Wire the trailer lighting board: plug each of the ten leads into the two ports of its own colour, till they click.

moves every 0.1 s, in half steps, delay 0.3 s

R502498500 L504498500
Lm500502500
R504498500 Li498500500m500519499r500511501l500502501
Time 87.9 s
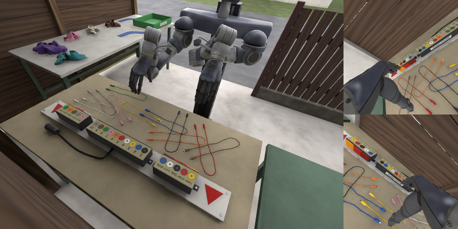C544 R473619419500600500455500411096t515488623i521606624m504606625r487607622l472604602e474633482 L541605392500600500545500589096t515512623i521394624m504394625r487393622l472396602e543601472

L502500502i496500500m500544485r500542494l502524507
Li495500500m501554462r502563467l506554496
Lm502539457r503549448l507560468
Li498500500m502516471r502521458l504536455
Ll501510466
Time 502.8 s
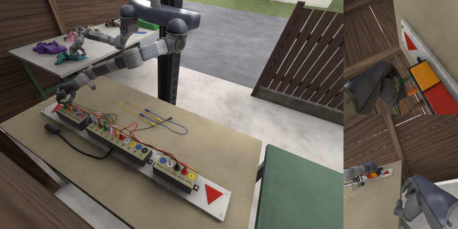C544 R338643537558557442429500429011t518528606i518565608m507543575r490541566l478539559e397640607 L360652414497535406599490493002t519466606i518444608m506455563r490457556l478458551e457596445

L504510500522498498500t501492496i502508495e500496496
L504508500528498499500t502491496i502509495e509488491
L504508500526498499500t502490496i502510494
L504506500516498498500t502489495i502512493
hold
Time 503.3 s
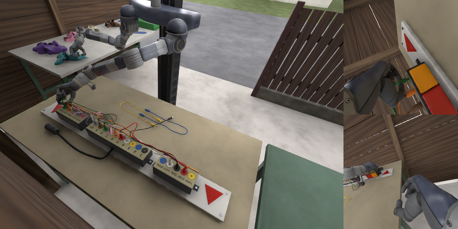C544 R338643537558557442429500429011t518528606i518565608m507543575r490541566l478539559e397640607 L360654414498542409599490494001t518466606i518443608m506455563r490457556l478458551e457596445

L506506503502500500500
L506506503
hold
L506506501502500500500t503486493i503515490r500500501
L510508499503500512500t504477486i505522483m500500501l501500501
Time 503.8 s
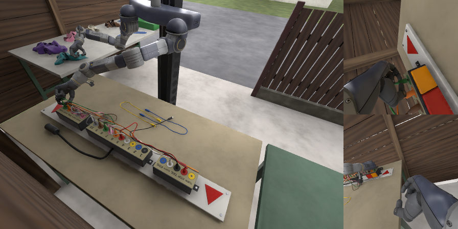C544 R338643537558557442429500429011t518528606i518565608m507543575r490541566l478539559e397639607 L360654415499552415599491494001t518465606i519443608m506455563r490457556l478458551e458594444

L514510500502500522500t505473482i507525479
L512514501502500516500
L508518501t505473481i507526478m500500499r500499499l500500499
L506520501
L506524501
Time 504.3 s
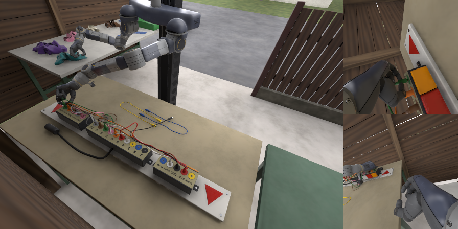C544 R338643537558557442429500429011t518528606i518565608m507543575r490541566l478539559e397639607 L361654414495552415600500493001t518465606i518443608m506455564r490457557l478458552e461595441

L508528501
L508528503
hold
hold
L506514505499500494500
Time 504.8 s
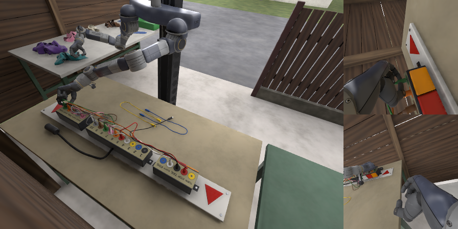C544 R338643537558557442429500429011t518528606i518565608m507543575r490541566l478539559e397639607 L361656414493552415600503494000t517463605i518442608m506455563r490457556l478458551e461597441

L503508506497502492500
L503512506499502494500
L505516507
L505520507
L505524507
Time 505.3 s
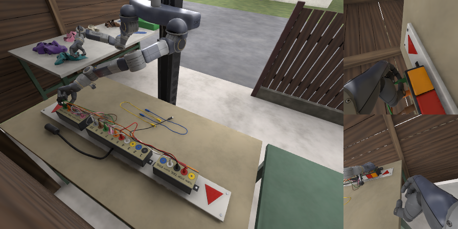C544 R338643537558557442429500429011t518528606i518565608m507543575r490541566l478539559e397639607 L361656414495551414600500494000t517463606i518442609m506455563r490457556l478458551e461597442

hold
hold
L505524507
hold
hold
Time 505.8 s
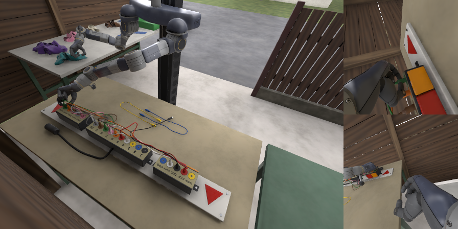C544 R339643537558557442429500429011t518528606i518565608m507543575r490541566l478539559e397639607 L361656414494551414600500494000t517463605i518442609m506455563r490457556l478458551e460597442

L505516507
L503508506
L501502506
L501498506
L503496506
Lt504474481
hold
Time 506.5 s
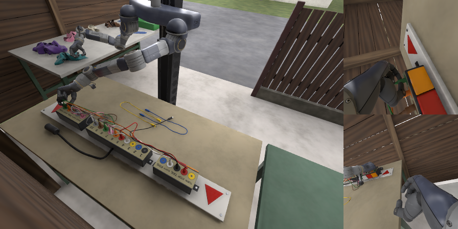C544 R338643537558557442429500429011t518528606i518565608m507543575r490541566l478539559e397639607 L361656414495552414600499493000t518463606i518442609m506455563r490457556l478458551e461597442

hold
L501498506t501486491i503516490
Lt500501500i500501500
Lt500502500i500499500
Lt500503500i499497500
Lt500503499i499496499
Lt500506500i499493499m500501503r500501502l500501501
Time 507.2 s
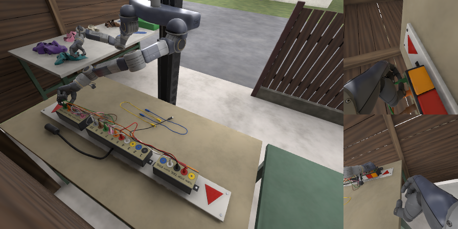C544 R338643537558557442429500429011t518528606i518565608m507543575r490541566l478539559e397639607 L361656414495551414600499493000t518464606i519442609m506455563r490457556l478458551e461596442

Lm500501507r500502505l501502505
Li500497499m500502507r500501504l500501504
L504498500m500500506r500503504l501502504
Li500501500m500500505r500502504l501501504
L505488513l501501504e494488503
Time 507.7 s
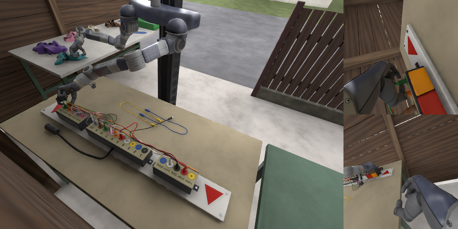C544 R338643537558557442429500429011t518528606i518565608m507543575r490541566l478539559e397639607 L361656415495552415600499493010t518471606i517434608m506456566r490458558l478460552e460596442

L506470533r500500502
L515446550502500500500r500500502
L524426557504500500500
L540426559514504500500e524446479
L558446557528510497500r500499501e552446461
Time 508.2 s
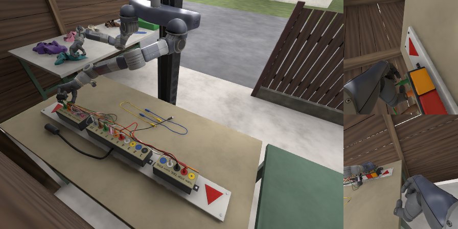C544 R338643537558557442429500429011t518528606i518565608m507543575r490541566l478539559e397639607 L361653418495552415600499493011t518472606i517435608m506457574r490460564l479461559e460594442

L571470550541516494500
L577490547551518491500
L580502543556520488500
L576508538556522486500e583500463
L571510536556522486500
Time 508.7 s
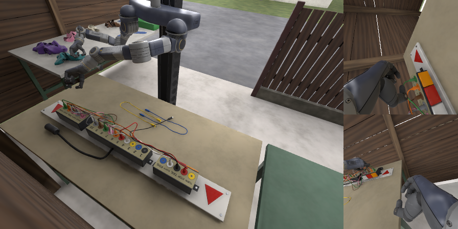C544 R338643537558557442429500429011t518528606i518565608m507543575r490541566l478539559e397640607 L373639434490567427599499485011t518472606i517435608m506457574r490460566l479461559e472581433

L567510533556520484500
L565512533555520480500
L565514533555520478500
L567516533555522478500
L569516536553522476500
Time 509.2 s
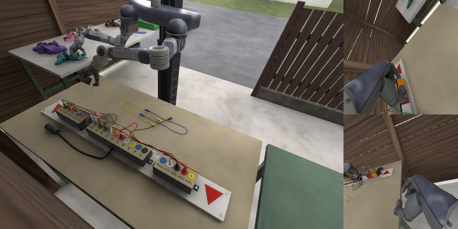C544 R338643537558557442429500429011t518528606i518565608m507543575r490541566l478539559e397640607 L393642446491595471594499466011t518472606i517435608m506457574r490460566l479461559e494584423

L572518538549520473500e518550502
L574520542545518473500e514540503
L568518540537516476500
L559516533526512483500
L540510522515506490500
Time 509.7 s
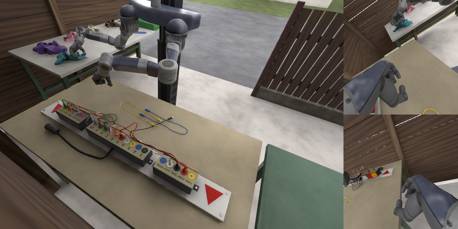C544 R338643537558557442429500429011t518528606i518565608m507543575r490541566l478539559e397639607 L411647458512598518585499448011t518472606i517435608m506457574r490460566l479461559e503599422

L519504510507504495500
L506500503502502498500
hold
hold
B500502500
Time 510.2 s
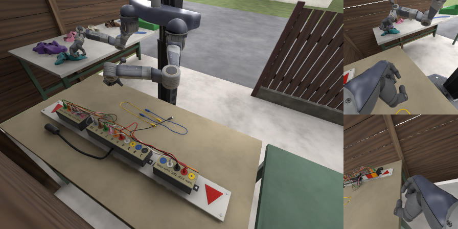C544 R338643537558557442429500429011t518528606i518565608m507543575r490541566l478539559e397639607 L424650466527589536580500440011t518472606i517435608m506457574r490460566l479461559e507606423

B498509500
B496520501
B495530502
B493539502
B491547502
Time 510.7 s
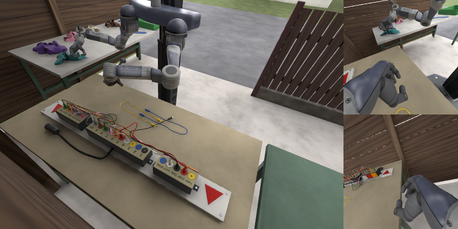C544 R339643537558557442429500429011t518528606i518565608m507543575r490541566l478539559e398639606 L425650465528589536580500440011t518472606i517435608m506457574r490460566l479461559e508606422

L502500500 B490554503
B489559504
B489563504
B488565503
B488566503
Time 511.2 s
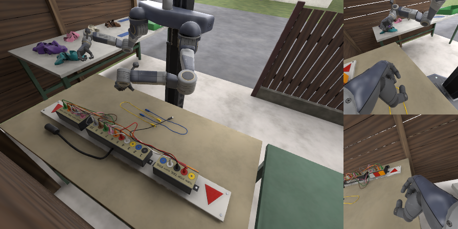C544 R360643524558557443430500429011t518528606i518565608m507543575r490541566l478539559e417640595 L446650453527589536580500440011t518472606i517435608m506457574r490460566l479461559e529606411

B488565503
B489562504
B489558503
B490553503
B491547502
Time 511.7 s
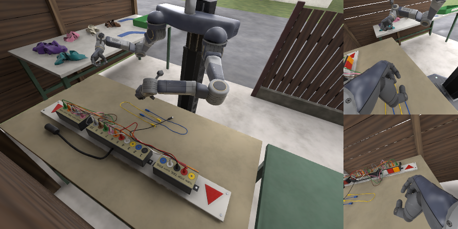C544 R391643505559557443431500428011t518528606i518565608m507543575r490541566l478539559e448639576 L479650435527589537581500441011t518472606i517435608m506457574r490460566l479461559e562606394

B493538502
B495529502
B497519501
B498509500
hold
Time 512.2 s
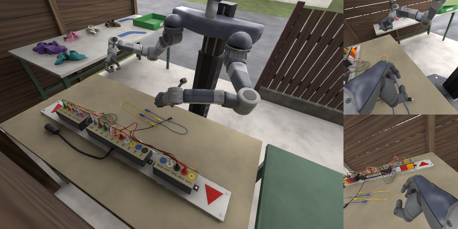C544 R417642490559558444431500427011t518528606i518565608m507543575r490541566l478539559e472639562 L505650421526589537582500442011t518472606i517435608m506457574r490460566l479461559e588606381

hold
hold
hold
hold
L508524497
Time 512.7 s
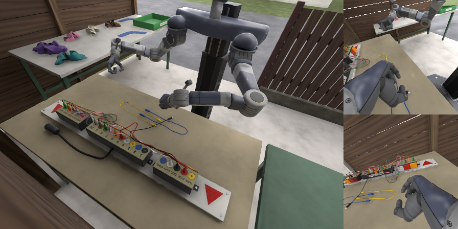C544 R421643488560557444432500427011t518528606i518565608m507543575r490541566l478539559e477639560 L509650419526589537582500442011t518472606i517435608m506457574r490460566l479461559e592606379

L511550495
L513568493e511534509
L515574492e511532509
L515566494
L511548495
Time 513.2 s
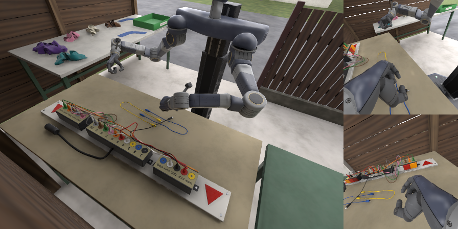C544 R421643488560557444432500427011t518528606i518565608m507543575r490541566l478539559e477639560 L510655419526589537582500442011t518472606i517435608m506457574r490460566l479461559e593609380

L506524497
hold
L502500500
hold
hold
